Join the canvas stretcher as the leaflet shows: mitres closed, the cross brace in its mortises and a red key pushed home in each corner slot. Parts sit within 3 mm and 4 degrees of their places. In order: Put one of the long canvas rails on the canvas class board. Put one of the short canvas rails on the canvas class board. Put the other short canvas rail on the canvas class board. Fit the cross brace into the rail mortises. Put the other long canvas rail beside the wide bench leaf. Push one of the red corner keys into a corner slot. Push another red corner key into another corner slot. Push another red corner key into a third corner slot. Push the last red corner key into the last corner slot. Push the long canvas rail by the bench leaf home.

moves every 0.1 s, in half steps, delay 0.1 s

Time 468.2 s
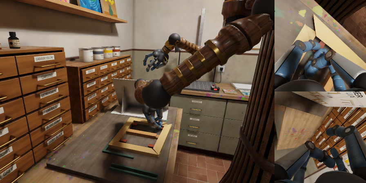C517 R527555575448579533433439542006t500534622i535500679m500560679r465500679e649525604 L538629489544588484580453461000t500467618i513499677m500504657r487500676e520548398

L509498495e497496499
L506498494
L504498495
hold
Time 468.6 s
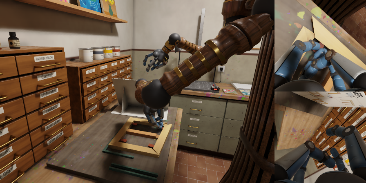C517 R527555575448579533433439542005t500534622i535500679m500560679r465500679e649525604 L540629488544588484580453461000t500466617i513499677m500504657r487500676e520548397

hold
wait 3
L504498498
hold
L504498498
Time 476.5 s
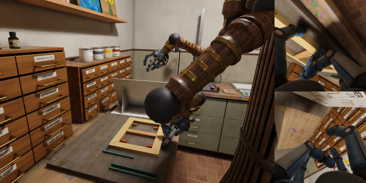C517 R527555575448579533433438542006t500534622i535500679m500560679r465500679e649525604 L543631461452587514583550475000t500467617i567501679m500505657r433501679e521547366

Li499497500r500495499
Li499496500r500495500
Li500495500r500495500
L505498497
L512498493
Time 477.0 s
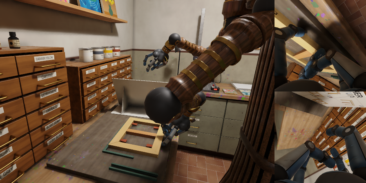C517 R527555575448579533433439542005t500534622i535500679m500560679r465500679e649525604 L543631461453587514583550475000t500467617i567500679m500505656r432500678e521547366

L512492493i500501500r500502501
L507484496i500504500
L501472497e490488503
L497468495i500501500
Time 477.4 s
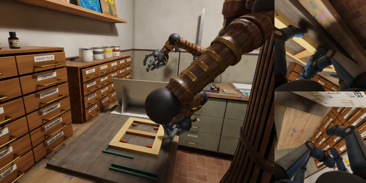C517 R527555575448579533433439542006t500534622i535500679m500560679r465500679e649525604 L545629460452587514583550475000t500467617i567499679m500505657r432499679e521547366

L498480496
hold
hold
L503496496
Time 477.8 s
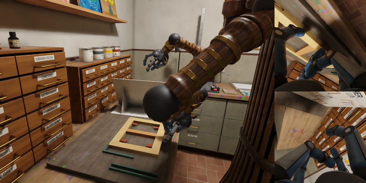C517 R527555575448579533433439542005t500534622i535500679m500560679r465500679e649525604 L544625460452587514583550475000t500467617i567500679m500505657r432500679e520545366

L503492496
L488488491
L466484480499500498500
L439486467
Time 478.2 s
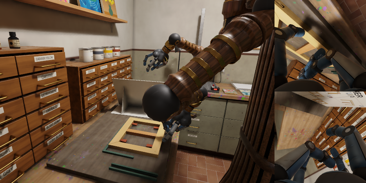C517 R527555575448579533433439542006t500534622i535500679m500560679r465500679e649525604 L543623459452587514583550475000t500466616i567500679m500505657r432500679e519544365

L416492457e474434435
L400498449501500497500e476422429
L394500446e481420426
L405498449499500498500
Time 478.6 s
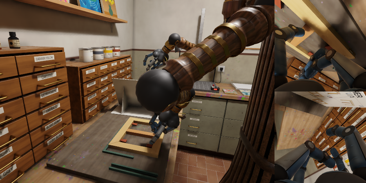C517 R527555575448579533433438542006t500534622i535500679m500560679r465500679e649525604 L523622450454587514584548475000t500467617i567500679m500505657r432500679e515531352

L420498457499500498500
L442504468499500498500
L465514480
L484526491e499498498
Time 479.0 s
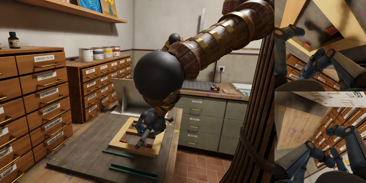C517 R527555575448579533433438542005t500534622i535500679m500560679r465500679e650525604 L507623441455588513585547475000t500467617i567500679m500505657r432500679e513520341

L495532496
L501530497
L504522498
L502510499
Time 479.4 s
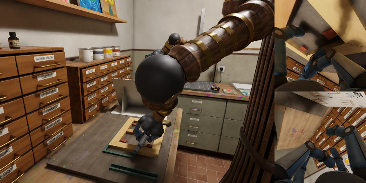C517 R527555575448579533433439542006t500534622i535500679m500560679r465500679e650525604 L506629441455588513585547475000t500467617i567500679m500505657r432500679e514521341

hold
L503500501
L505500504
L503498505
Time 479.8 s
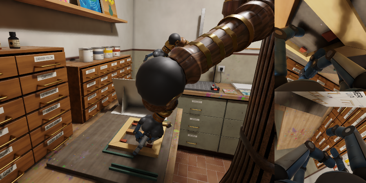C517 R527555575448579533433439542005t500534622i535500679m500560679r465500679e650525604 L506630441455588513585547475000t500467617i567500679m500505657r432500679e515523341

L503498505
hold
L503500501
hold
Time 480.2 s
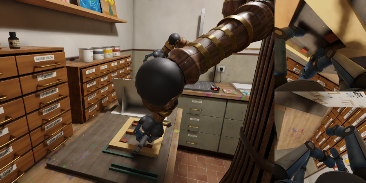C517 R527555575448579533433439542006t500534622i535500679m500560679r465500679e650525604 L506630442455588513585547475000t500467617i567500679m500505657r432500679e514523342

L502498499r501500499
Lr502500499
hold
Lr502500499
L502500495r502500500
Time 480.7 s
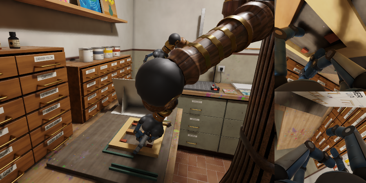C517 R527555575448579533433439542005t500534622i535500679m500560679r465500679e650525604 L506630443455588513585547475000t500467617i567500679m500505657r433500679e514523343

L500500491
L500494491r501500501
L499484494r499500500e494484497
L503474501e488480499
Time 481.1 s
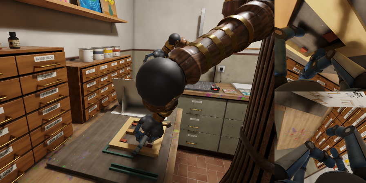C517 R527555575448579533433439542005t500534622i535500679m500560679r465500679e650525604 L506630442455588513585547475000t500467616i567500679m500505657r434500679e515523341

L506464506501500497500r499500500
L513466525499500494500
L522478549496500488500e477500551
L534490577493500483500e470512580
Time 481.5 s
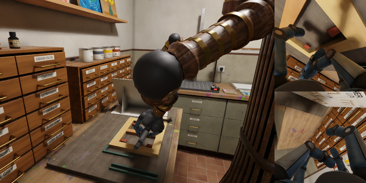C517 R527555575448579533433438542006t500534622i535500679m500560679r465500679e650525604 L507623444457589513586545475000t500467617i567500679m500505657r433500679e513520343

L542494600492500477500e472522604
L545496605494500476500e478524607
L543496597495500478500e487522598
L533504571495500482500e495520575
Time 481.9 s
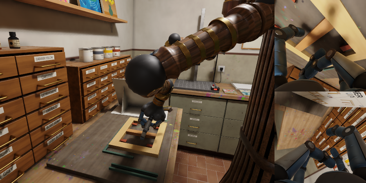C517 R527555575448579533433439542005t500534622i535500679m500560679r465500679e650525604 L516622464471595509591530473000t500467617i567500679m500505657r433500679e507524363

L523512542498502488500
L512522518
L505532504
L501532497
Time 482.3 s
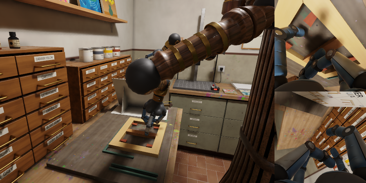C517 R527555575448579533433439542006t500534622i535500679m500560679r465500679e649525604 L521625475480598506594520472000t500467617i567500679m500505657r433500679e507528375

L501524497
L501512497
hold
L505498497
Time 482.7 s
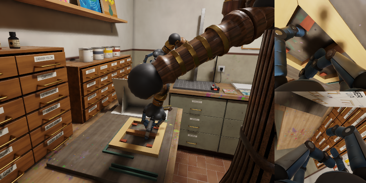C517 R527555575448579533433439542005t500534622i535500679m500560679r465500679e650525604 L521631475480598506594521472000t500467617i567500679m500505657r433500679e508531375

L507498496
L507500496e497496506
L507500496
hold
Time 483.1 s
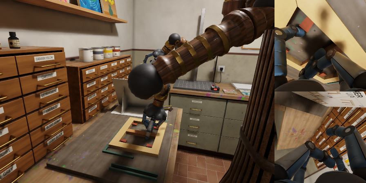C517 R527555575448579533433439542006t500534622i535500679m500560679r465500679e650525604 L522631475480598507594521472000t500467616i567500679m500505657r433500679e508531375

L503498496
L503498496
hold
hold
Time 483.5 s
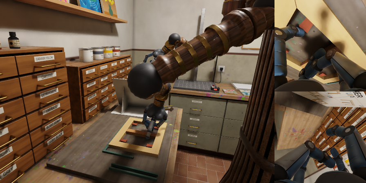C517 R527555575448579533433439542006t500534622i535500679m500560679r465500679e650525604 L523631475480598507594521472000t500467617i567500679m500505657r433500679e508530375

hold
L497500499
L492498502
L494492501
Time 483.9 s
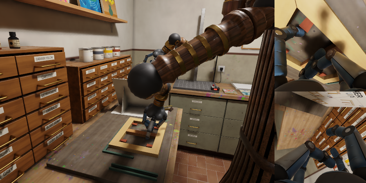C517 R527555575448579533433439542005t500534622i535500679m500560679r465500679e650525604 L522631475480598507594521472000t500467617i567500679m500505657r433500679e508530375

L499484498
L501472497
L501460497
L503454496e488478499
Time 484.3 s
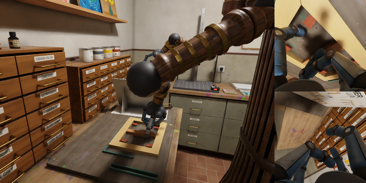C517 R527555575448579533433439542006t500534622i535500679m500560679r465500679e650525604 L522626476480598507594521472000t500467617i567500679m500505657r433500679e507529375

L503452496e488476502
L507454496500500504500e489480501
L513458491502500508500e493484499
L523456488506500515500
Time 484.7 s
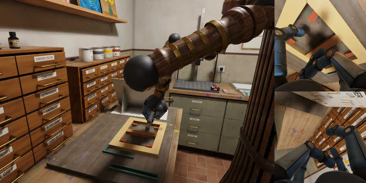C517 R527555575448579533433439542005t500534622i535500679m500560679r465500679e650525604 L523616475478597507593523472000t500467617i567500679m500505657r433500679e505525374

L530454484507500521500
L526462486505498518500
L518474491502498512500
L508488494501500506500
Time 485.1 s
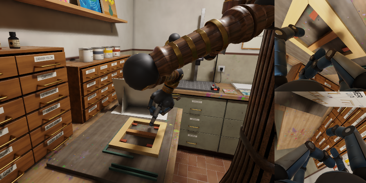C517 R527555575448579533433438542006t500534622i535500679m500560679r465500679e650525604 L527607473466594511590535474000t500467617i567500679m500505657r433500679e505523373

L503498496
hold
hold
hold
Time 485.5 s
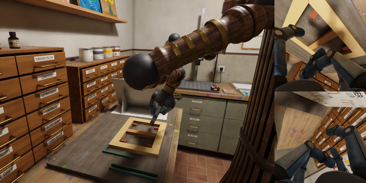C517 R527555575448579533433439542005t500534622i535500679m500560679r465500679e650525604 L527607472465593511589537473000t500467617i567500679m500505657r433500679e505523374

hold
L509492500503502501500t500526539i473500500m500462521r527500500e497494504
L517482502504502500500t500564558i478500500m500453522r522500500e496494500
L529468507510504497500t500576556i489500500m500451518r511500500e499496494
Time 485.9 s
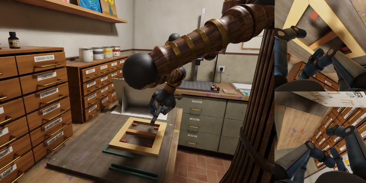C517 R527555575448579533433439542006t500534622i535500679m500560679r465500679e650525604 L529606473465593513589537473000t500477637i555500679m500489669r445500680e504523374

L543454513516506496500t500558525i507500500m500465506r493500500e501498486
L555440518521508493500t500536507i513500500m500476501r488500500e502498483
L562434519524510494500t500519502e504502482
L558438519522510495500e503504485
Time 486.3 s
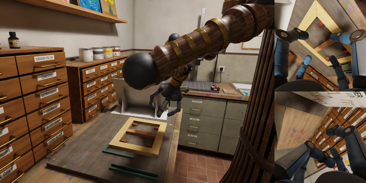C517 R527555575448579533433439542006t500534622i535500679m500560679r465500679e650525604 L539595477469592526589537474089t500553679i557500679m500444679r444500679e505523372

L550450516520508494500t500504500e503502489
L533466512513506495500
L519478506508504498500r499500500
L510488501
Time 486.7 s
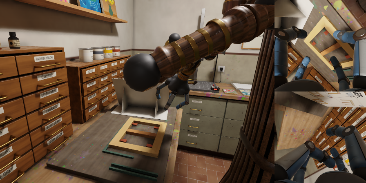C517 R527555575448579533433439542005t500534622i535500679m500560679r465500679e650525604 L548585481474589538589538473100t500559679i560500679m500440679r441500679e505523370

L505496497502500499500
hold
hold
hold
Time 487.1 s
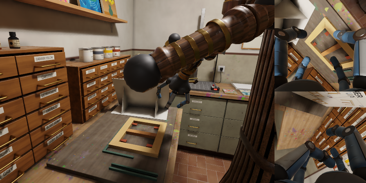C517 R527555575448579533433439542006t500534622i535500679m500560679r465500679e650525604 L549584481475588540589537473100t500560679i560500679m500440679r440500679e505524369

hold
hold
hold
hold
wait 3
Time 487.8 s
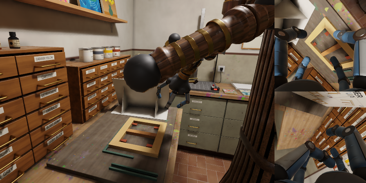C517 R527555575448579533433439542006t500534622i535500679m500560679r465500679e650525604 L549584481475588540589537473100t500560679i560500679m500440679r440500679e505524369

hold
hold
hold
hold
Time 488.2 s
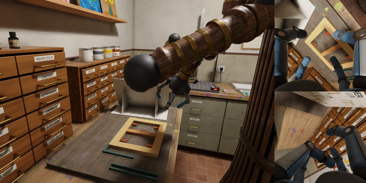C517 R527555575448579533433439542005t500534622i535500679m500560679r465500679e650525604 L549584481475588540589537473100t500560679i560500679m500440679r440500679e505524369

done
